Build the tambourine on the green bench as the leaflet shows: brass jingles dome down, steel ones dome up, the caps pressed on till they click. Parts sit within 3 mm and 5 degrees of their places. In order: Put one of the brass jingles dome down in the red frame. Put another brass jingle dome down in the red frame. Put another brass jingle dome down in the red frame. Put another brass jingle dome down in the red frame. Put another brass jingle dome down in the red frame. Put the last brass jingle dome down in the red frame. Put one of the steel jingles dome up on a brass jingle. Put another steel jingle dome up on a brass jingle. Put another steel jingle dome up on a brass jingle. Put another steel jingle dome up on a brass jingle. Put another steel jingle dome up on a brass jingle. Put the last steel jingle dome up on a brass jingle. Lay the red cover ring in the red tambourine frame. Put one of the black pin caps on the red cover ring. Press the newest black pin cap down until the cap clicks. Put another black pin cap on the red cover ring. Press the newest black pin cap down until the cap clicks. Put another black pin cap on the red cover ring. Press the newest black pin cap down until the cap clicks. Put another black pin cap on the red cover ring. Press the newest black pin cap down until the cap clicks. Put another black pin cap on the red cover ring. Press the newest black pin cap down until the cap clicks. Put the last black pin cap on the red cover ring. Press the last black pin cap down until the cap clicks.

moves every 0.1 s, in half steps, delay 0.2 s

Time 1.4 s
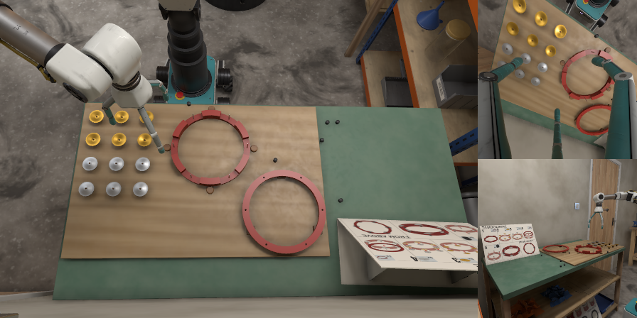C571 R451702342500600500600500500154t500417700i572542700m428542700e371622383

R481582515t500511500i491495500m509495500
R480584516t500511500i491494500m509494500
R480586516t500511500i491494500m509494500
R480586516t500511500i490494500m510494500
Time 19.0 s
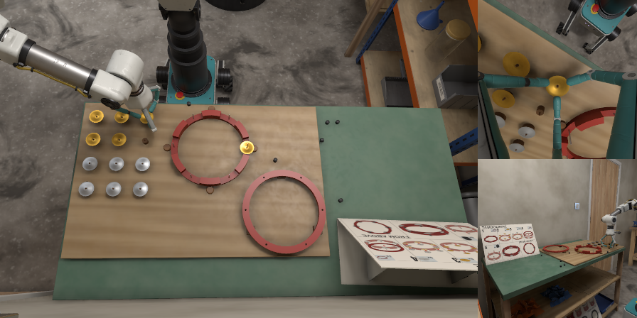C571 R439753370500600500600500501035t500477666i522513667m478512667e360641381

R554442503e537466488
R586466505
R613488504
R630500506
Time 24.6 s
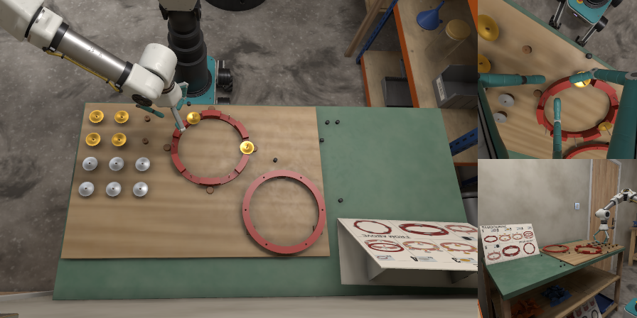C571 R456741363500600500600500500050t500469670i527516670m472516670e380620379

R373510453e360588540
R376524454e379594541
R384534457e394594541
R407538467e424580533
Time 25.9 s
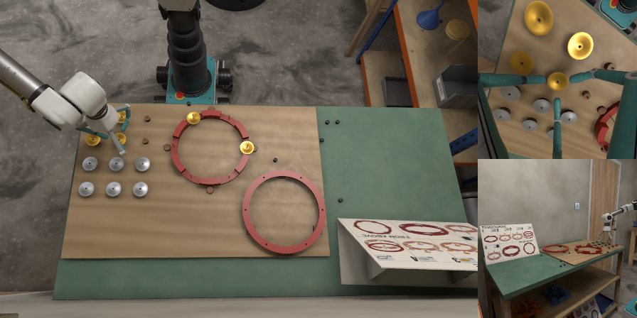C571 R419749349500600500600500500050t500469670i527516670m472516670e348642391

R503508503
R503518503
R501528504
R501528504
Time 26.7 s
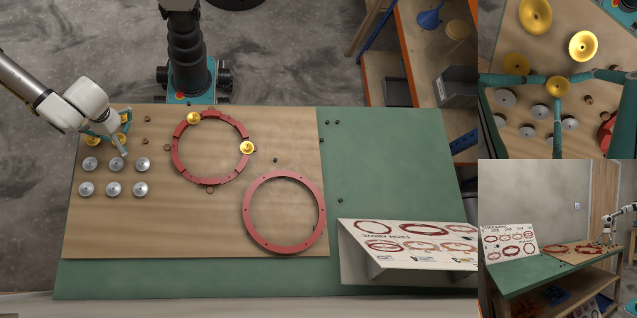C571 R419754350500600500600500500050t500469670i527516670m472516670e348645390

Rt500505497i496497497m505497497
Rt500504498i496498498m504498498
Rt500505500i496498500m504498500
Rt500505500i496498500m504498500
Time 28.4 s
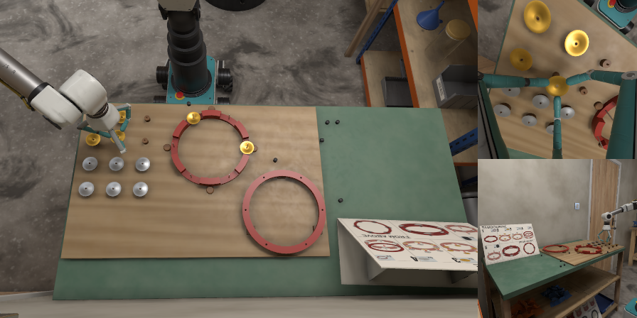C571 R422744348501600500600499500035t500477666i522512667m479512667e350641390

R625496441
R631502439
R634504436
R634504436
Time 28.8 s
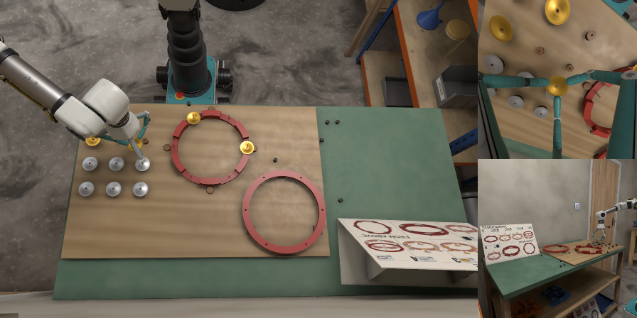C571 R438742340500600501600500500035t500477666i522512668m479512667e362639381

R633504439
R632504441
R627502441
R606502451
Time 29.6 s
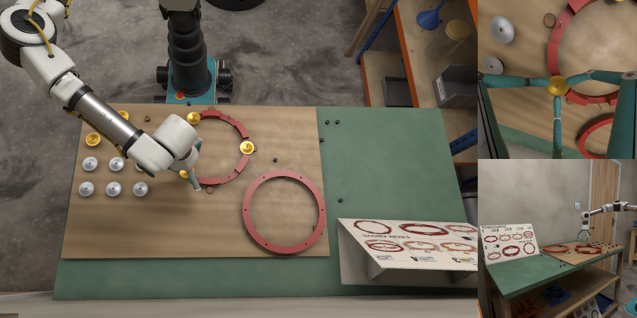C571 R476744321500600501600500500035t500477666i521512668m479512667e402647364

hold
hold
hold
hold
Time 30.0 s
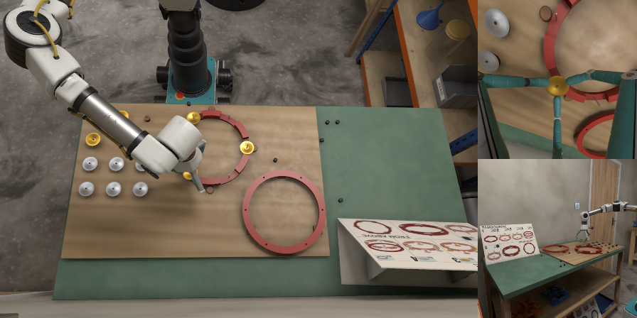C571 R477744320500600500600500500035t500477666i521512668m479512667e403647364

R501502502
R503506500
R503510500
R503512500e509504498
R503512500e509504498
R501512502e506506498
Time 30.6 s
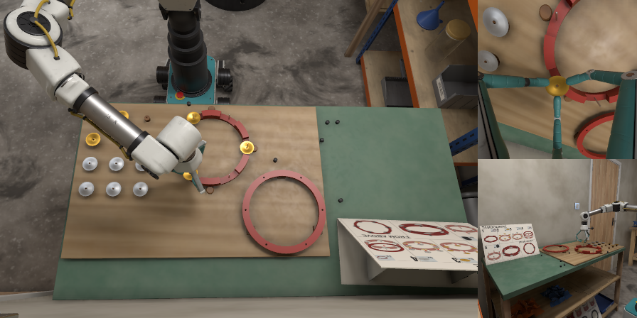C571 R477745320501600500600499500035t500477666i521512668m479512667e403648364

R501512502
R501514502
R501514502
R501512502
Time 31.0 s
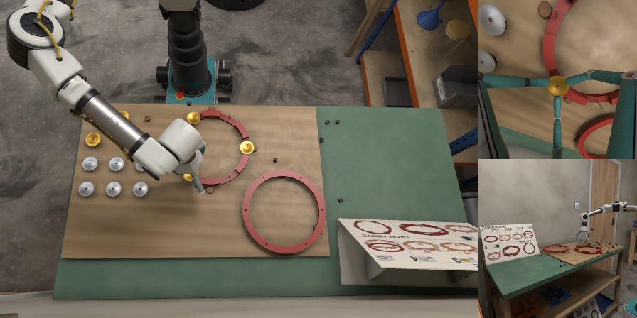C571 R477747320500600500600500500035t500477666i521512668m479512667e404648364

R501512502
R501512502
R503514503
R503514503
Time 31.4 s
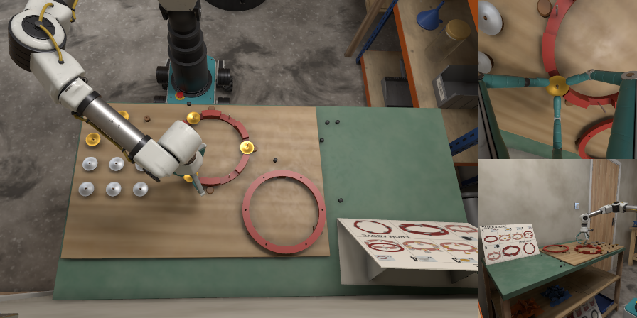C571 R477750320501600500600499500035t500477666i521512668m479512667e404650364

R503514503
R501514502
R501514502
R501512502
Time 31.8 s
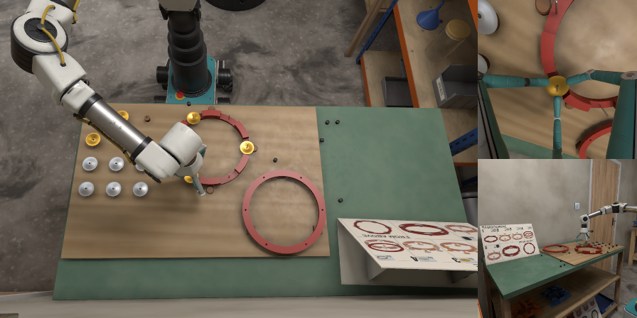C571 R477752320500600500600500500035t500477666i521512668m479512667e404651363

R501510502t500501500i497499499m503499499
Rt500501500i499500500m501500500
Rt500499500i501500500m499500500
Rt500498500i502501500m498501500
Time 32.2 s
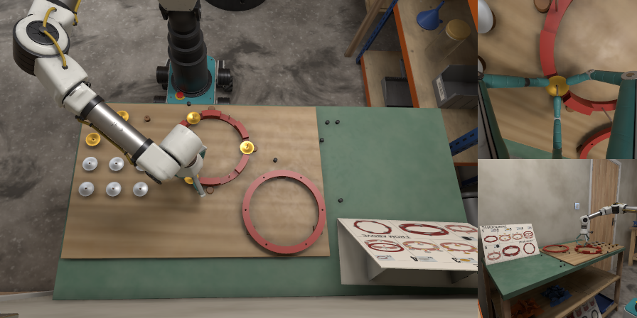C571 R477755320500600500600500500035t500477666i522512668m479512667e404652363

Rt500497500i503502500m497501500
Rt500496500i503502500m497502500
Rt500494504i504503503m496503503
hold
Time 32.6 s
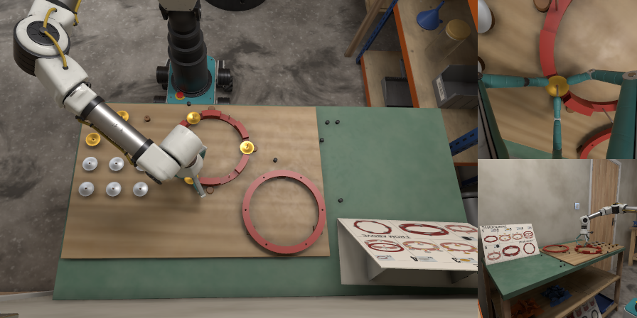C571 R477755320500600500600500500040t500474666i524513668m476513668e404652363

hold
hold
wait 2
R503476503
R501454504
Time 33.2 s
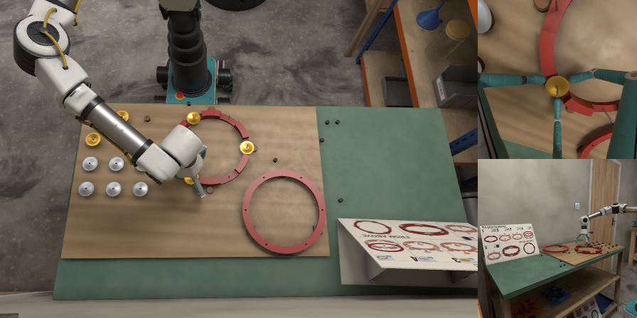C571 R477755320501600500600499500050t500469670i527516671m473516670e404652363

R493428511
R484418518498498501500
R475432523500490503500
R470456527501480502500
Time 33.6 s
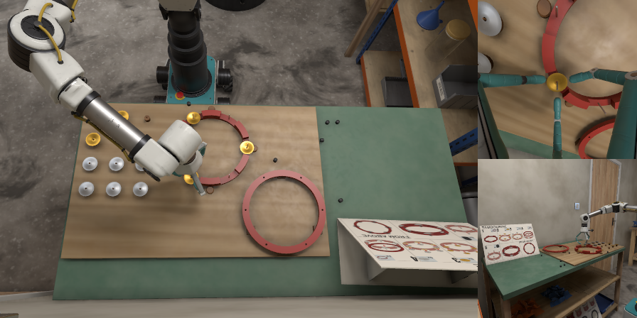C571 R476746321500600500600500501050t500469670i527516671m473516670e402647364

R462480536501470502500
R453492543500462500500
R440496553500456500500
R431496561500454500500
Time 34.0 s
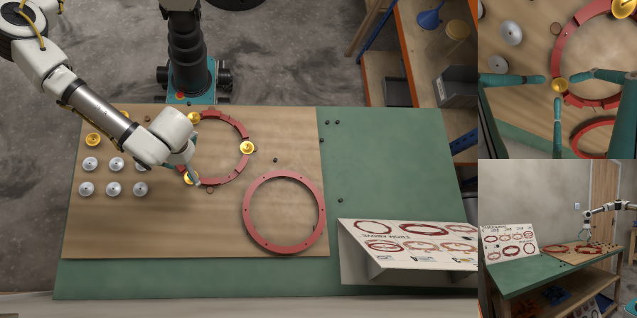C571 R470741326500600500599500514050t500469670i527516671m473516670e394643366

R424498566501452502500
R424498568501452502500
R423498570501452502500
R423496570501452502500
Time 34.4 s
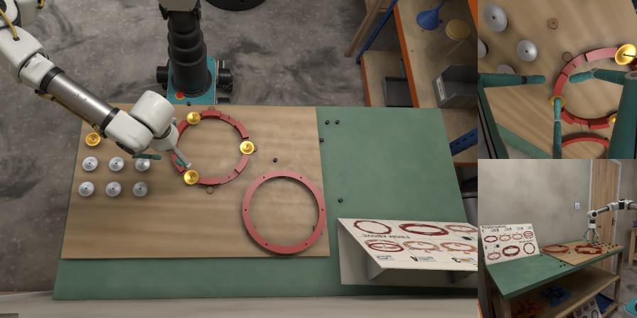C571 R458741336500600499592500540050t500469670i527516671m473516670e381641371

R421498568501450502500e416494542
R423498567501450502500
R426498564501452502500
R432498562501456502500
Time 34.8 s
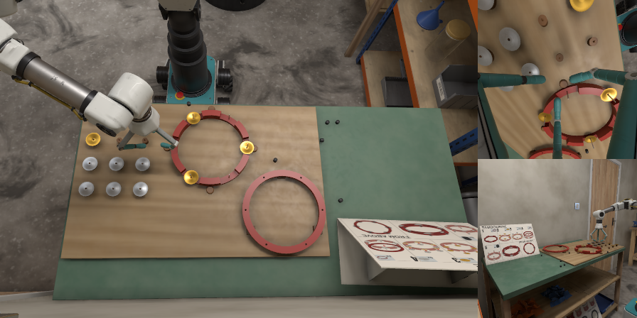C571 R445741347500600499577500564050t500469670i527516671m473516670e367640377

R444498552501456502500
R457500542501458502500
R460502537501464502500
R456506541501474502500
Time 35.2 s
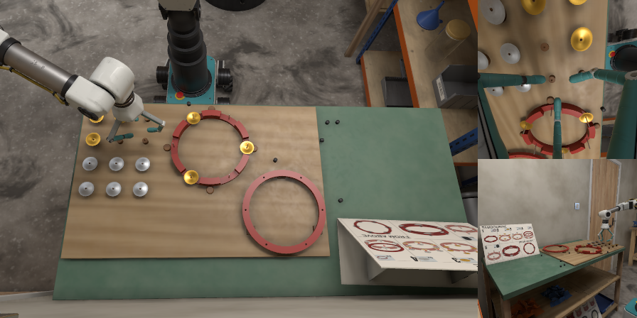C571 R435741355500600499559500581050t500469670i527516671m473516670e356641384

R439518554
R424532566
R429538562e434526558
R443534551e449518548
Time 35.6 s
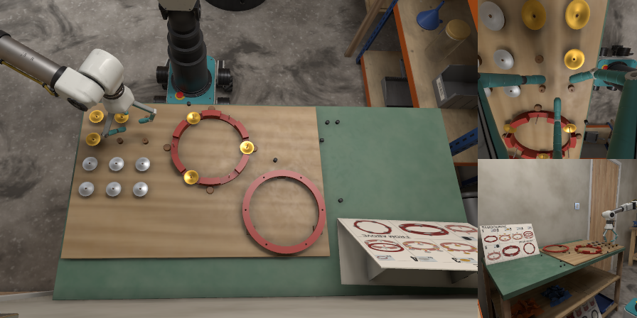C571 R426744363500600500549500587050t500469670i527516671m473516670e347643391

R470522529e470508529
R487510516e483508517
hold
hold
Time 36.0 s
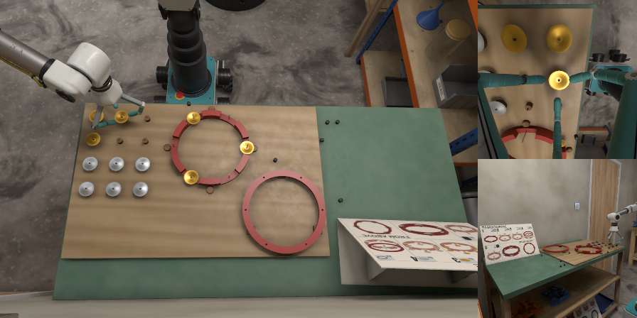C571 R419749369500600500549500587050t500469670i527516671m473516670e341645397

hold
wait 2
R503510503
R503522503
R503530503
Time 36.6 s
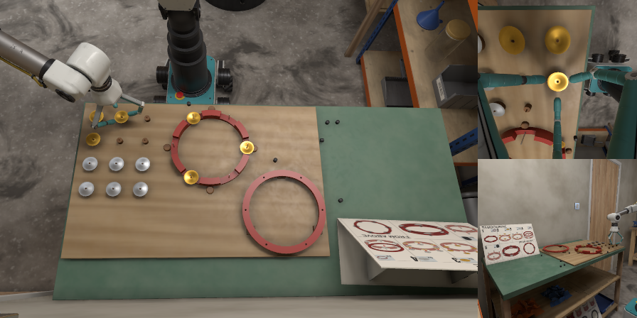C571 R419749369500600500550500587050t500469670i527516671m473516670e341646397

R501530502
R503520503
R501510502
hold
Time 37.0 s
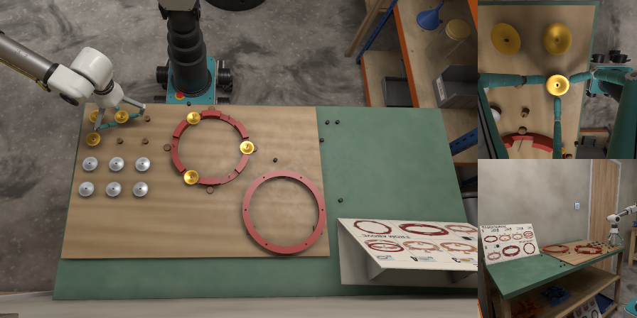C571 R419754370499600500550500587050t500469670i527516671m473516670e341648396

Rt500502497i498499497m502499497
Rt500505497i496498497m504497497
Rt500504498i496498498
Rt500505500i497498500m504498500
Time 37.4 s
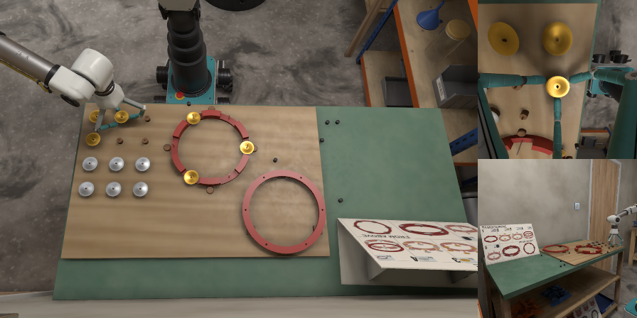C571 R419754370499600500550500587045t500471668i525515668m475515668e341648396

Rt500505500i495497500m505498500
Rt500501500i499499500m501500500
Rt500502498i496498497m503498497
Rt500503498i494497497m505497497
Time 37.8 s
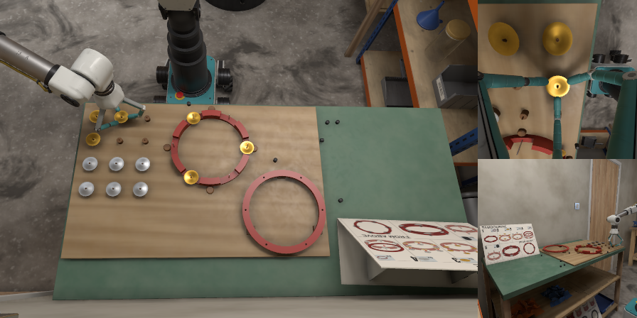C571 R419754369499600500550500587038t500475668i523513668m478513668e341648396

hold
Rt500502499i496498498
hold
hold
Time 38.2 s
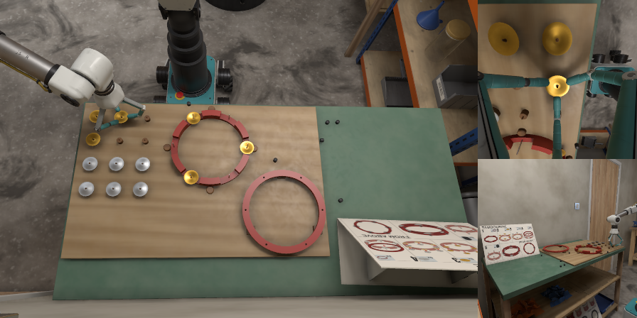C571 R419754370499600500550500587036t500477666i522512667m478512667e341648396

R501480502
R504458502
R513434497i496498499
R527426489e509466498
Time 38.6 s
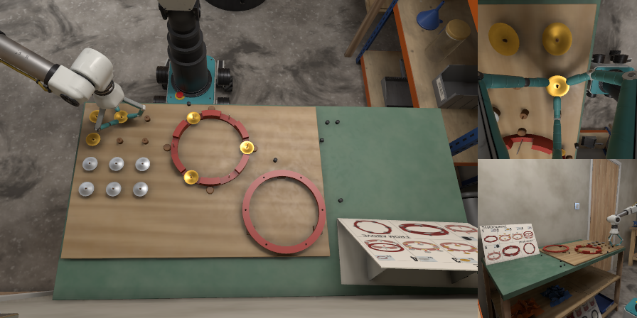C571 R419752370500600500550500587036t500477666i522512667m478512667e341647396

R556442473e541466467
R583464457e571472441
R607486445e596484418
R620496435e608496414
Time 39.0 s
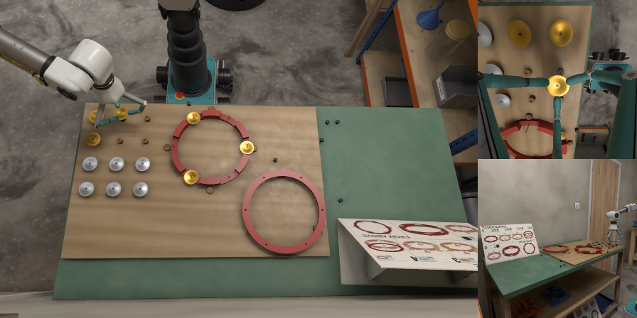C571 R425743366499600500549500587036t500477666i522512667m478512667e346642392

R628500433e611500418
R630500432e615504426
R630502432
R630502432i495499498
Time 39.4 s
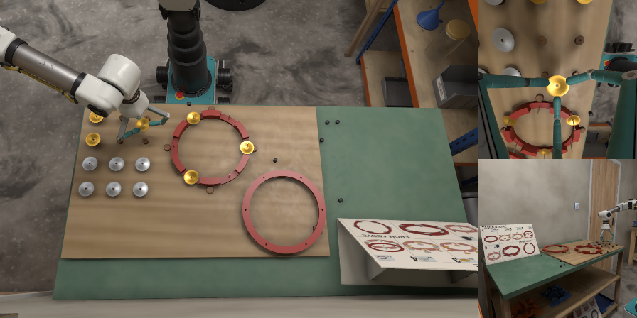C571 R445742355499600501549500587036t500477666i522512667m478512667e365641378

R630502432
R630500432
R630500432
R630500432
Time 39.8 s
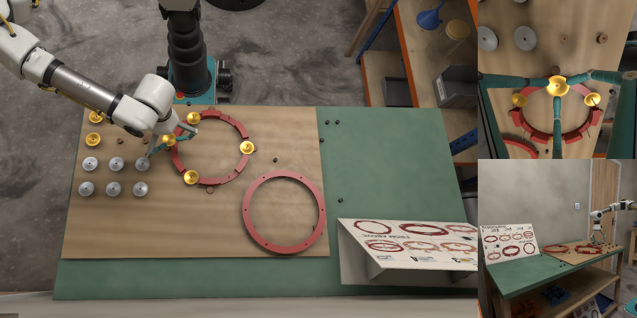C571 R463743345499600501550500587036t500477666i522512667m478512667e380642370

R630502432
R630502432t500501500
R628502433
R624502434
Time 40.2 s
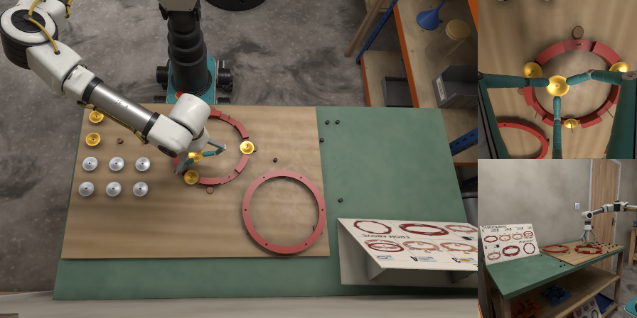C571 R483743333499600501549500587036t500477666i522512667m478512667e401647364

R604500447
R580500462
R547498478496500498500
R522498490
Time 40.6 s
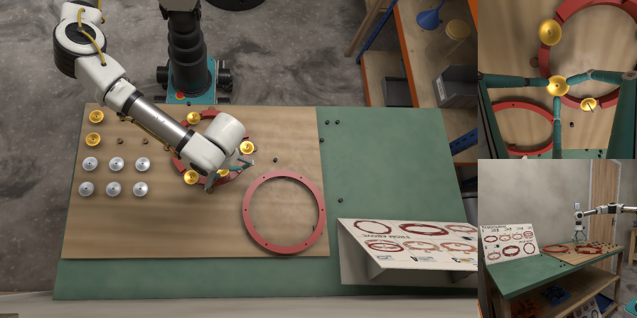C571 R504744322499600501549500587036t500477666i522512667m478512667e427654364

hold
hold
Rm504498498
hold
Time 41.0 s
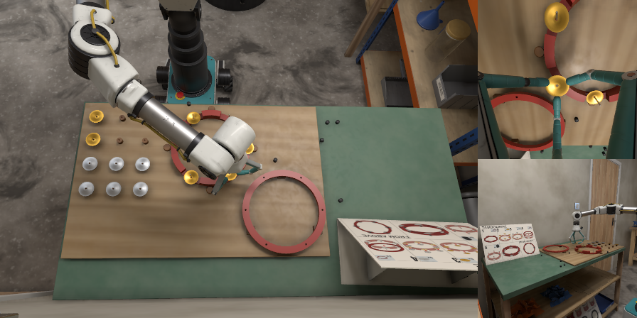C571 R507744320500600500550500587036t500477666i522512667m478512667e430655364

hold
R501500502
R501504502
R501510502
R501514502
R500514503
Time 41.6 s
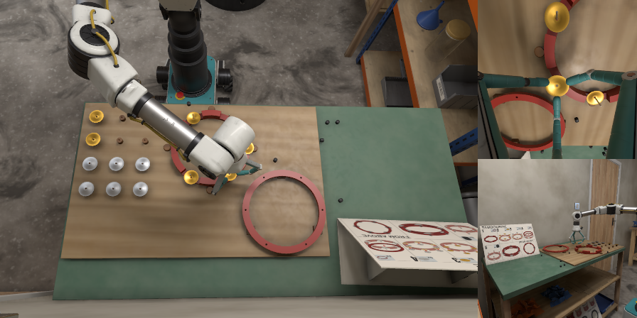C571 R506745320500600500550500587036t500477666i522512667m478512667e430655364

R500512503
R500512503
R501512502i496499499
R501514502
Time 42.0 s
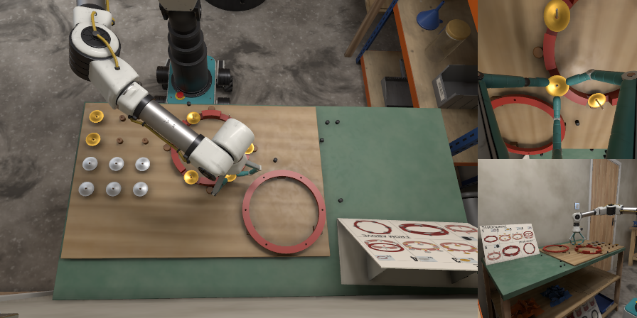C571 R506747320500600500550500587036t500477666i522512667m478512667e430657364

R501514502
R503514503
R503512503
R501512502
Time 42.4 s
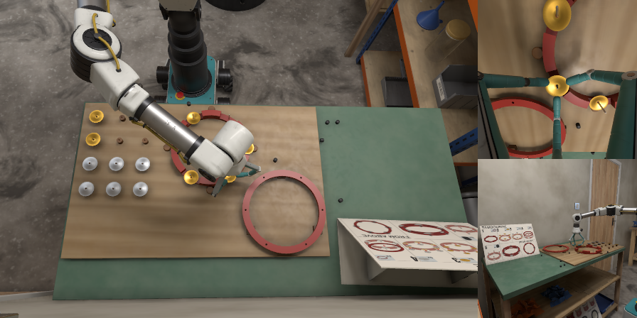C571 R506750320500600500550500587036t500477666i522512667m478512667e430658364

R501512502
R501514502
R501514502
R501514502
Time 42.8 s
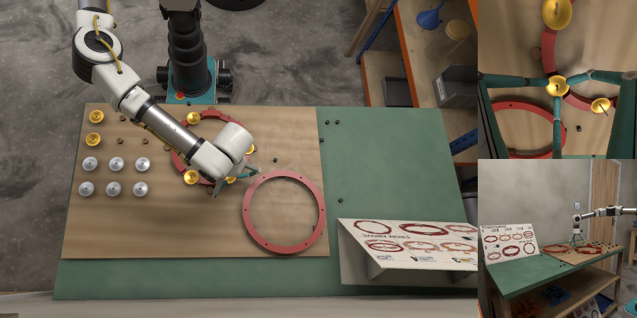C571 R506752320500600500550500587036t500477666i522512667m478512667e431660364

R501512502
R501510502i498500499m502499499
Rt500501500i499500500m501500500
Rt500499500i501500500m499500500
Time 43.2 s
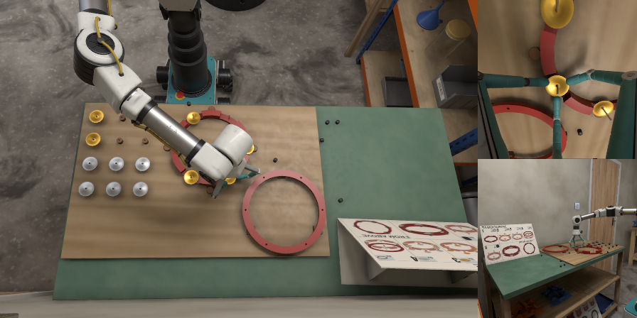C571 R506755320500600500550500587036t500477666i522512667m478512667e431661364

Rt500498500i502501500m498501500
Rt500497500i503501500m497501500
Rt500496500i503502500m497502500
Rt500495503i504503503m497503503
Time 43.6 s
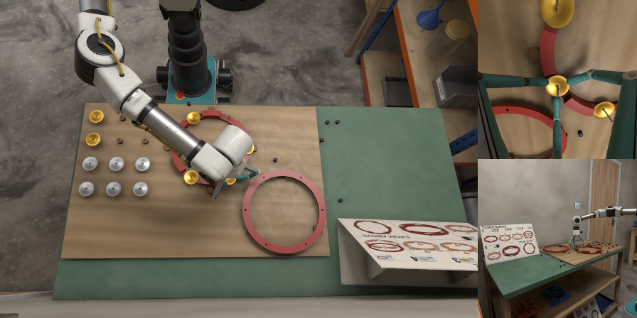C571 R506755320500600500550500587040t500475666i523513667m476512667e431661364

Rt500496504
Rt500497503
hold
hold
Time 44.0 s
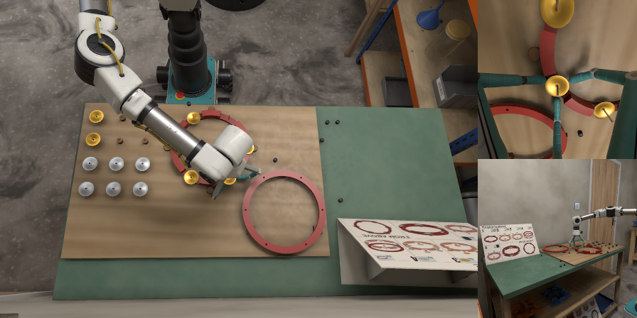C571 R506755320500600500550500587050t500469670i527515670m473515670e431661364

hold
R500478503
R498456504
R488428507
R470414511e463444499
R435430518e423442497
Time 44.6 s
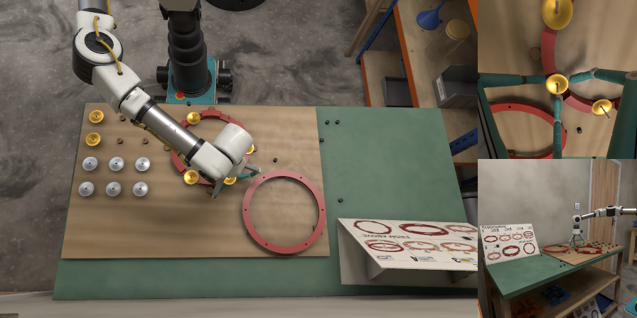C571 R506750320500600499550501587050t500469670i527515670m473515670e430658364

R403454526
R377482535
R365492536
R362496539
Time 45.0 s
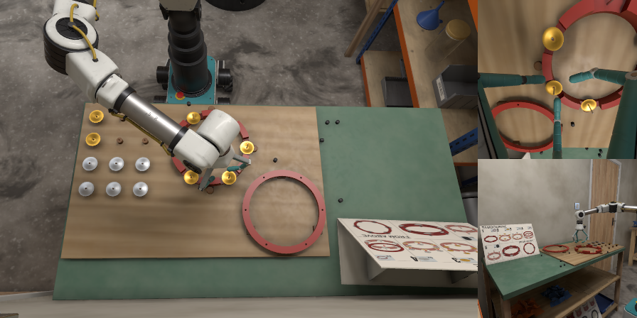C571 R493741323500600499550501587050t500469670i527516670m473515670e414649363

R360496540
R362498539
R363500540
R362498539e373490543
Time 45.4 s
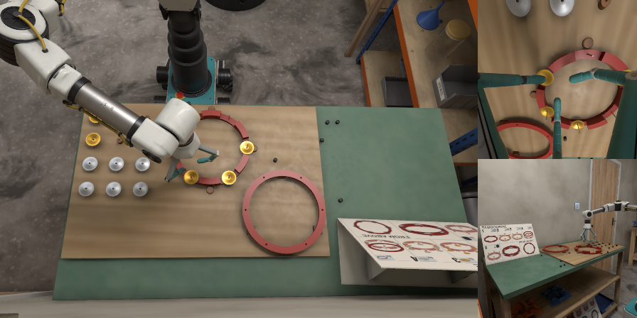C571 R473741329500600499550501587050t500469670i527516670m473515670e397646365

R363498540e378490549
R362498539
R362498539
R362498539
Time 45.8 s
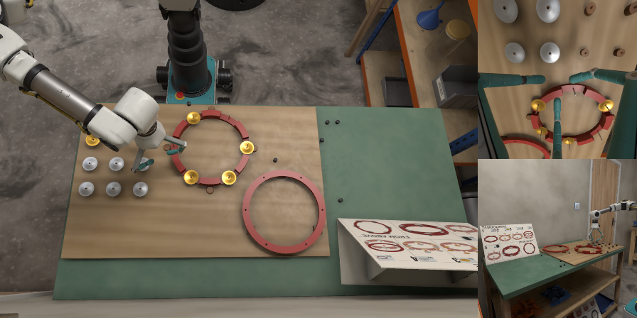C571 R447741336500600499550501587050t500469670i527516670m473515670e370643374

R362498539
R364500538
R365506539e396518588
R368520537e408522587
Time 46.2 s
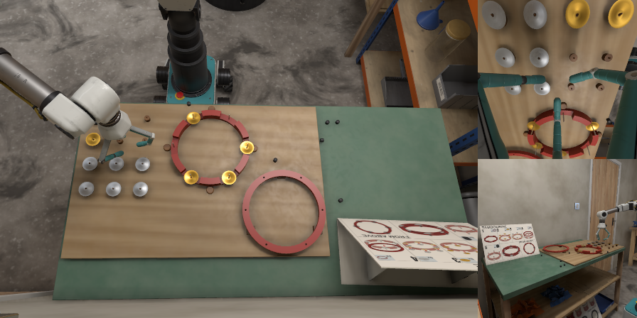C571 R425741342501600499549501587050t500469670i527516670m473515670e351645387

R377534535e418528583
R400538529e437528568
R426536523
R460522514
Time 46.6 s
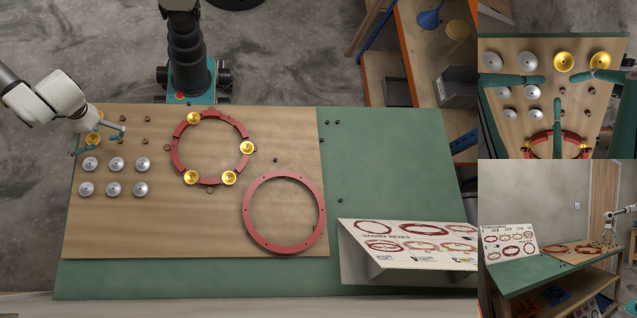C571 R404746347500600499550500587050t500469670i527516670m473515670e337648401

hold
R497502503
hold
hold
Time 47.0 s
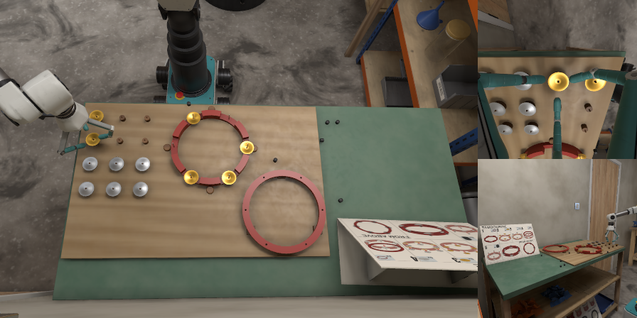C571 R399749349500600500549500587050t500469670i527516670m473515670e334650404

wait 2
R503508503
R502520506
R503528507
R502528506
R503520503
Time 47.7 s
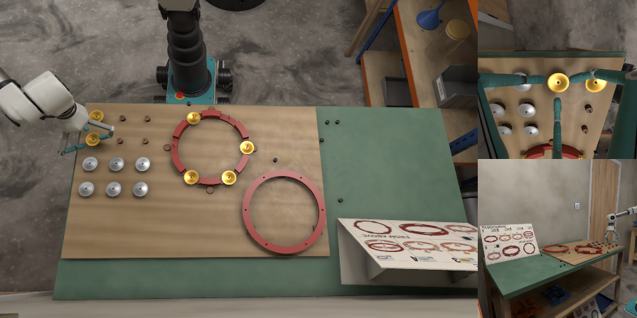C571 R399751349500600500550500587050t500469670i527516670m473515670e334651404

hold
hold
Rt500503497i497499497m502499497
Rt500505497i496498497m504498497
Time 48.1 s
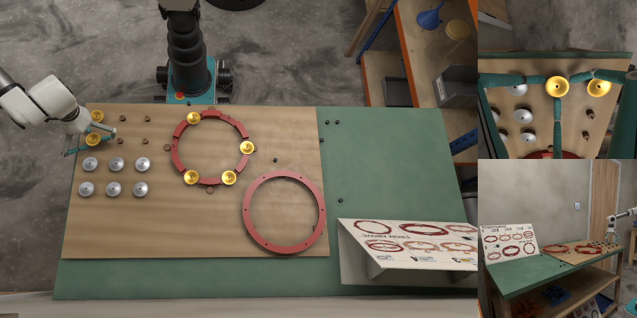C571 R399754349500600500550500587050t500469670i527516670m473515670e334652403

Rt500504498i496498498m504498498
Rt500505500i496497500m504498500
Rt500505500i496497500m504498500
Rt500501500i499500500m501500500
